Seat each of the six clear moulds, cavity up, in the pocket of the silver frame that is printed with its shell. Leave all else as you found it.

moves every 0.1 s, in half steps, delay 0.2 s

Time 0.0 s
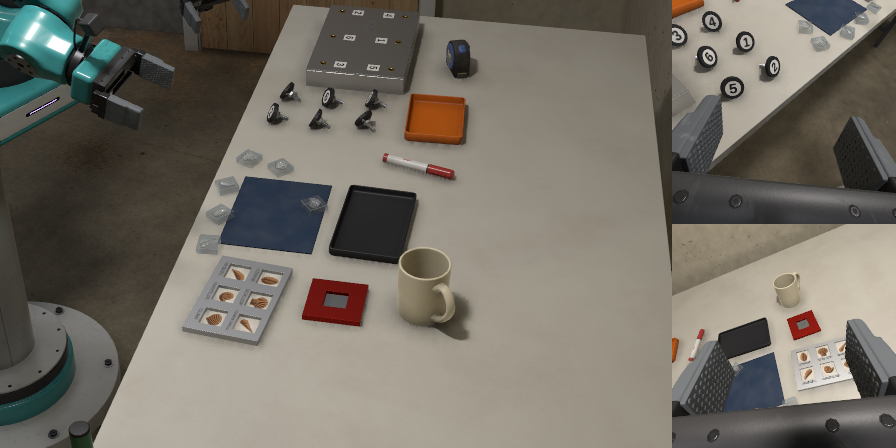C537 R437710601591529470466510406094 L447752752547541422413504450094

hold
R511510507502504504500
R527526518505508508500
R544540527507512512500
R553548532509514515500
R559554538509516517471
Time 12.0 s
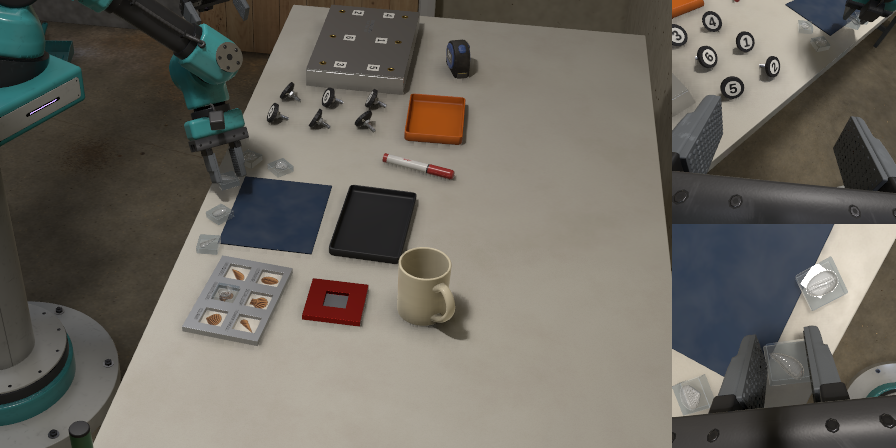C537 R457778650528584453411504455034 L447752752547541422413504450094

R516498417496464502500
R516498417496464500500
R516500419496464500500
R514500419494464502500
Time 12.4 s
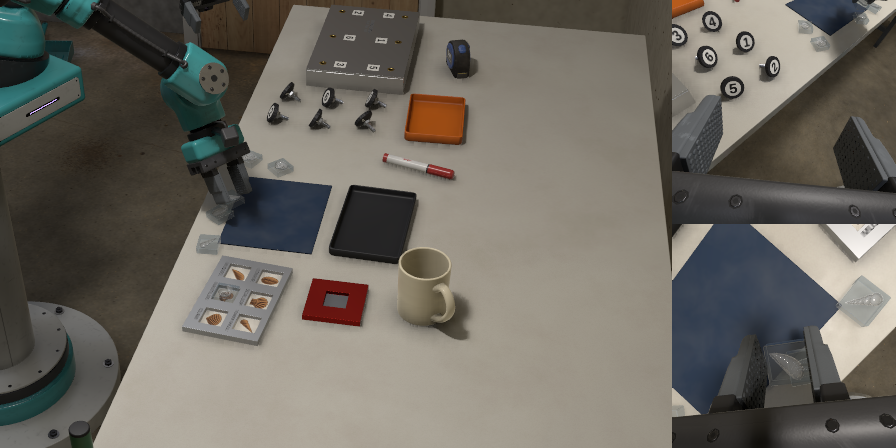C537 R460776634537583459424501435034 L447752752547541422413504450094

R514500417494464502500
R516502417496464500500
R514506421496464500500
R513508429496466502500
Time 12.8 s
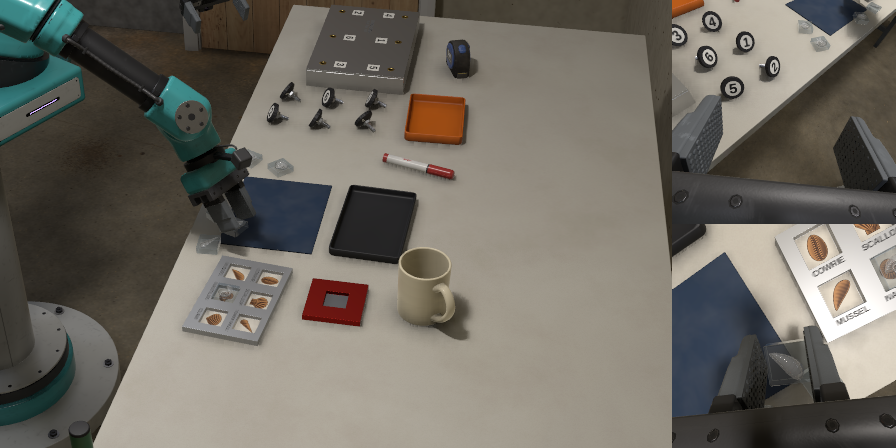C537 R464776613547583468448497415034 L447752752547541422413504450094

R510512445498474500500
R505516465498482498500
R503512486498490500500
hold
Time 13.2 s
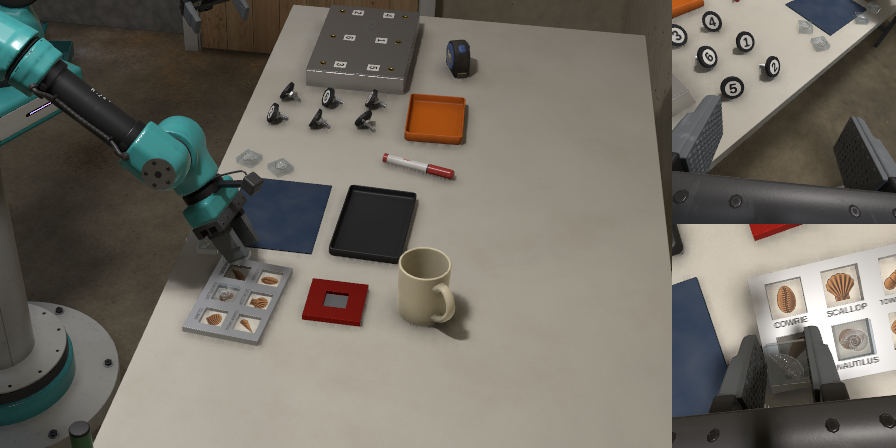C537 R466777597552582478470494405034 L447752752547541422413504450094

hold
R498510502
R498518502
R498516502
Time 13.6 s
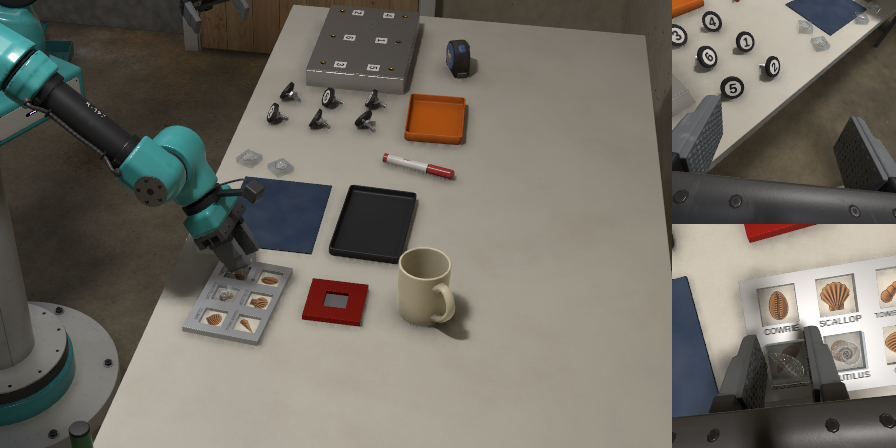C537 R467779596553582479474493404034 L447752752547541422413504450094

R498506504
R498504504504500502500
R500506500508500505500
R502508498513500507500
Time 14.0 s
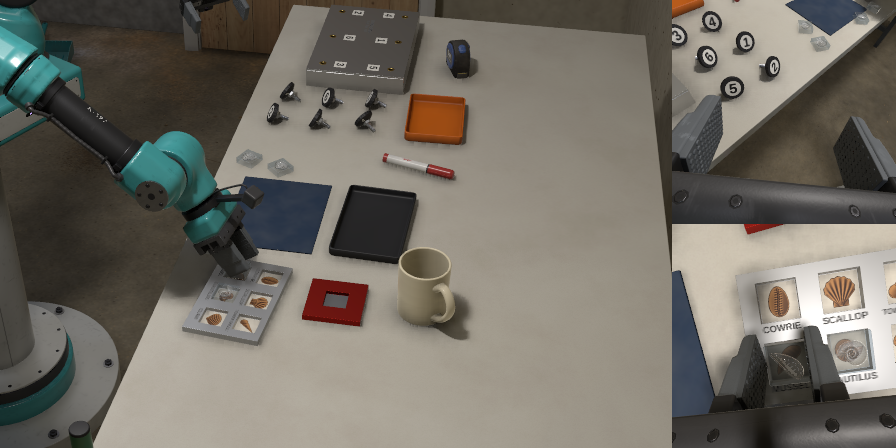C537 R466782596553582479474493404034 L447752752547541422413504450094

R502508498512500505500
R500506498506500504500
hold
hold
